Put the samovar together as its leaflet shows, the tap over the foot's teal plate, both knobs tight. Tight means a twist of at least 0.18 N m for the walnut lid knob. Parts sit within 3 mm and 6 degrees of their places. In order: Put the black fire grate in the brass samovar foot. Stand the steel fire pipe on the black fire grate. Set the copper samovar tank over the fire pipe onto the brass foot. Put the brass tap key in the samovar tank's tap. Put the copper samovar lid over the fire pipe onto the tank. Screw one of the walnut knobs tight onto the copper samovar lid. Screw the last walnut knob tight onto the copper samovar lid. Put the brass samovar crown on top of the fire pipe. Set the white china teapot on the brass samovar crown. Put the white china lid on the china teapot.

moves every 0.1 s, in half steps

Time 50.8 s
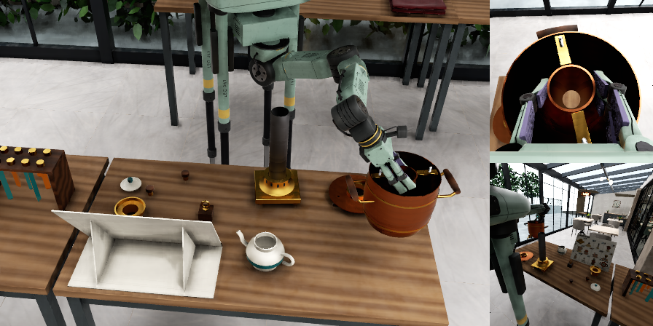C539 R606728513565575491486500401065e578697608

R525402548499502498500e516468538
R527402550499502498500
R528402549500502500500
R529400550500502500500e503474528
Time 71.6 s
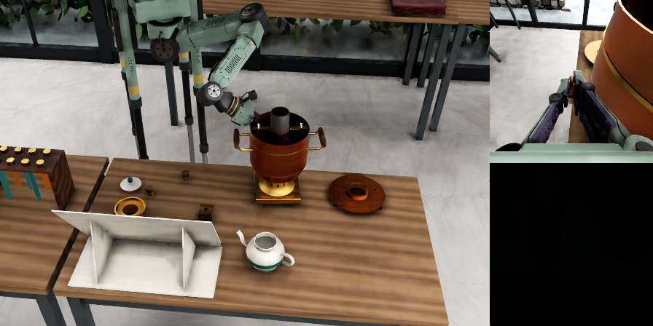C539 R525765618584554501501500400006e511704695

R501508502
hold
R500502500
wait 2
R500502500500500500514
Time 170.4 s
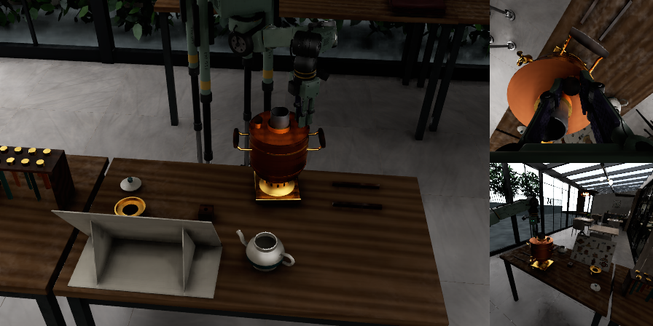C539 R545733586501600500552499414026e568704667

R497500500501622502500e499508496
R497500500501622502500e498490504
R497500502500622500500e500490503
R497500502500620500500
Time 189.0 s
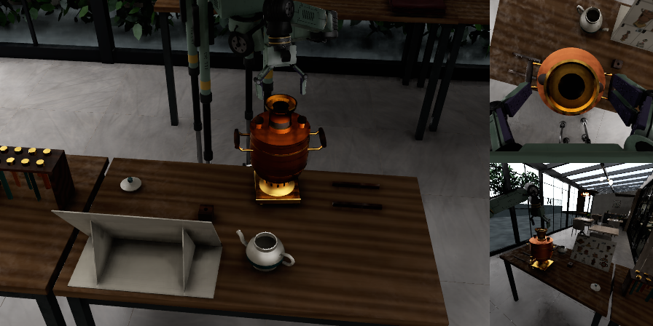C539 R529712585506594466401500483116e569698673

R500486500
R500494500
hold
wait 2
B501501499
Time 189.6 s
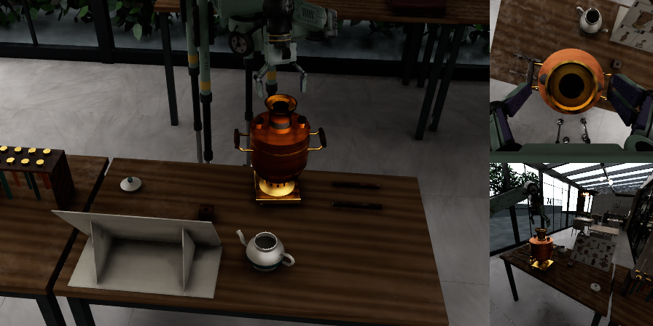C539 R529710585506594466401500483116e568698672

B504504497
B508508495
B512512492
B516517489
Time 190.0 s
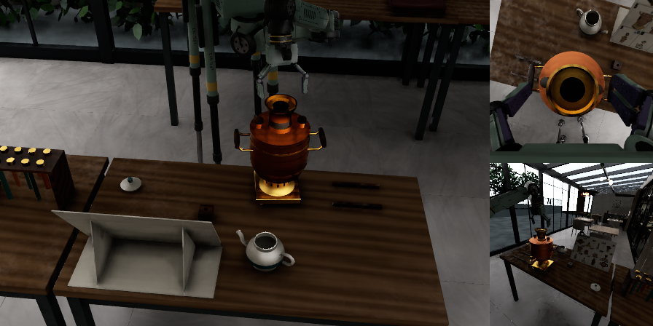C539 R530710583505594466401500485116e570698669

B521521486
B524525484
B528528482
B531531479
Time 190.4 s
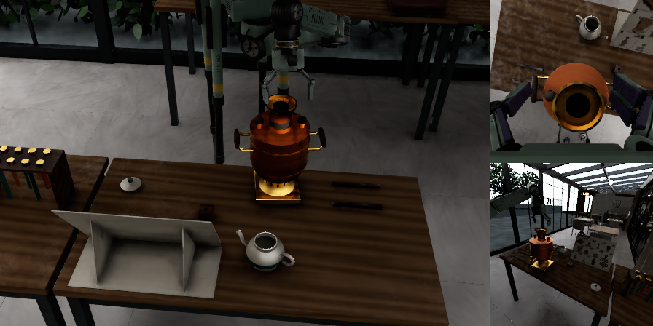C539 R534710575504594466401500489116e578698659

B534534477
B537537475
B538538474
B541541473
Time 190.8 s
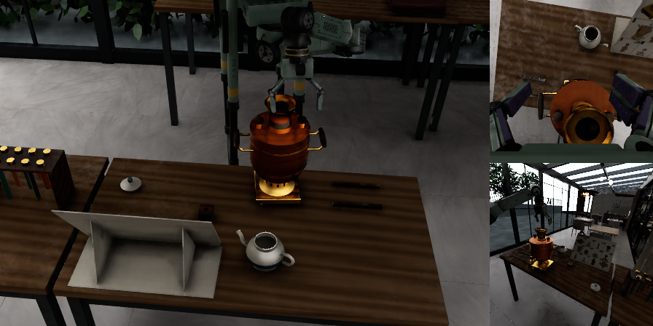C539 R539710562501594465400500496116e589698643

B542542472
B544543471
B544544470
B544544471
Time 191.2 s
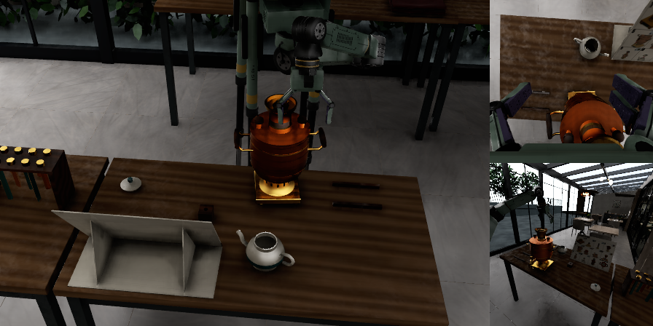C539 R543710546498594465400500505116e600697623

B543543472
B543543471
B542542471
B540540473
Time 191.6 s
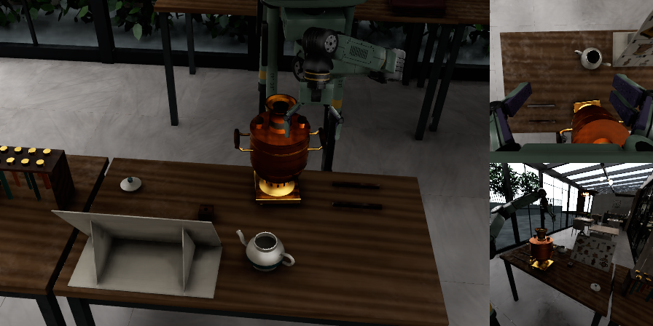C539 R547710530495594466401500514116e610698602

B538538475
B536535476
B534533478
B530530480
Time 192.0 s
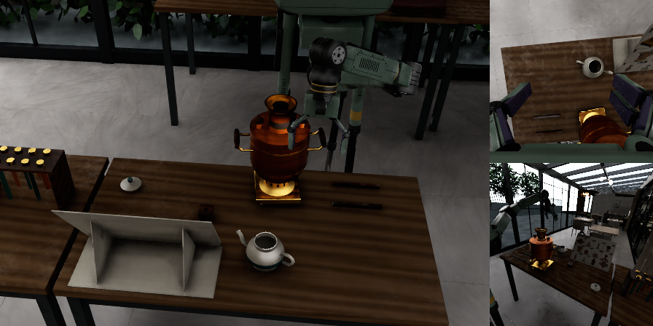C539 R548710516493594466402500521116e616698583

B526527482
B523524484
B518519488
B514515490
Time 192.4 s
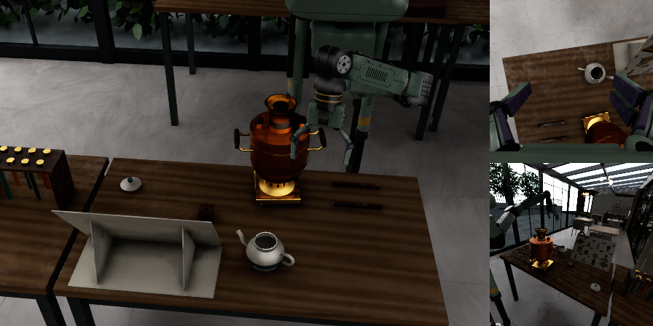C539 R549710508491594467403500525116e620698571

B510511493
B507507495
hold
hold
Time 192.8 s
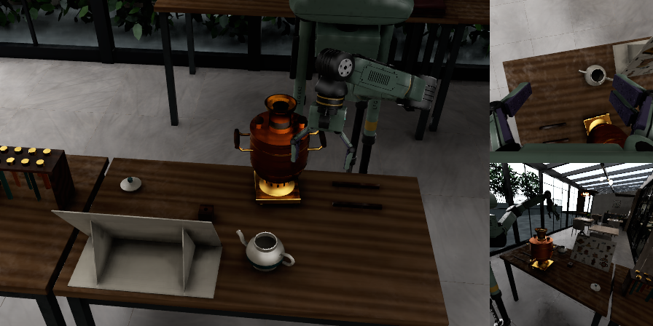C539 R549710505491594467404500527116e621698567

hold
hold
hold
hold
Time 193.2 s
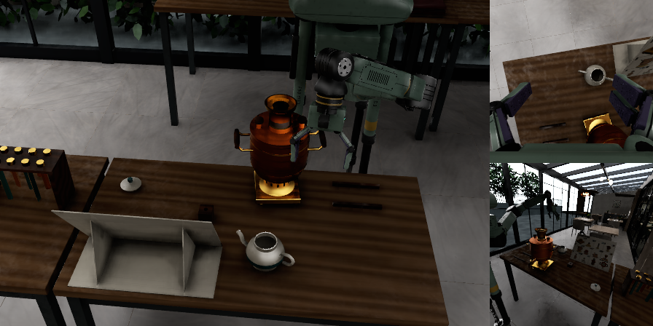C539 R549710505491594467404500527116e621698567

hold
R496510501500494500504
R488524501500484500500
R480544503502472499500
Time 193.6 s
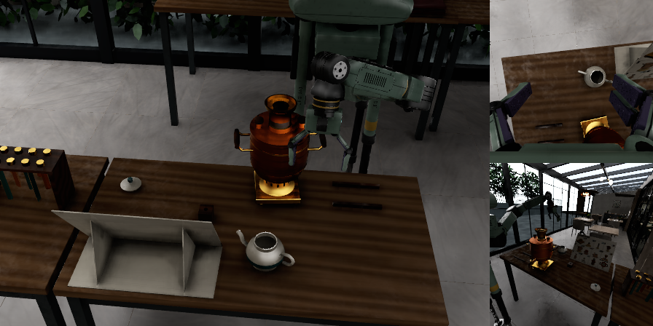C539 R547714505493594466402500519116e621698567

R474558502503460500500
R468576504503450500500e474508485
R461588504503442500500e463510480
R458590506503440500500e455514476
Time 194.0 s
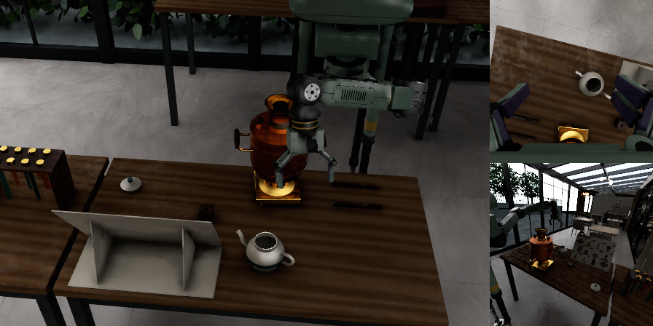C539 R541728506504595468401500486120e615700563

R458590506504440502500e450520472
R459592505504440502500e447526472
R459592505504440502500e445532473
R459588505502440503500e447534475
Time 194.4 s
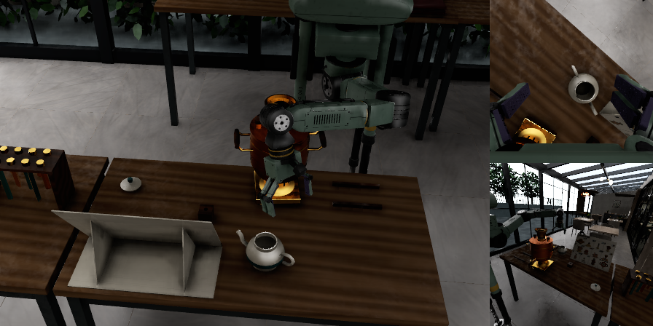C539 R531750507518596477420500440120e603705558

R459588508502440503500e445540476
R459590508502440503500e445542479
R459590505502440503500
R464580504500446503500
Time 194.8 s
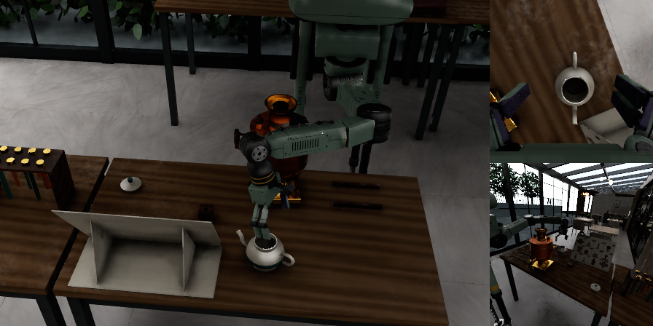C539 R522769508524596488454501411120e591714553

R469568505500454503500
R476550505500468503500
R484532502501480502500
R491514502500490500500
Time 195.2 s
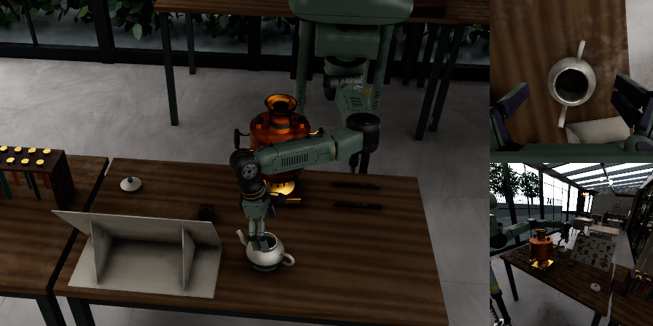C539 R518779509526596494474501403120e585722551

hold
hold
hold
R500506500500498503500
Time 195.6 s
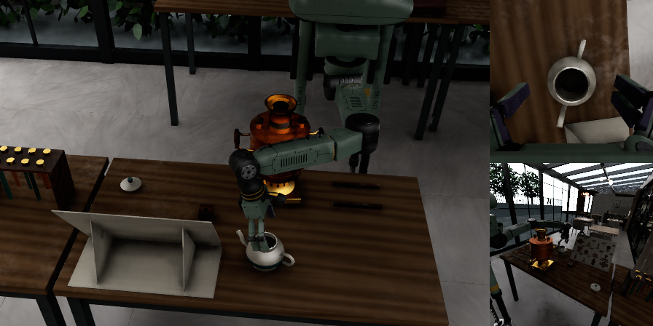C539 R518779509526596493475500403120e584722551

R500516500500494503500
R500530500500492500500e496508498
R500542500500492500500
R500552500500492500500
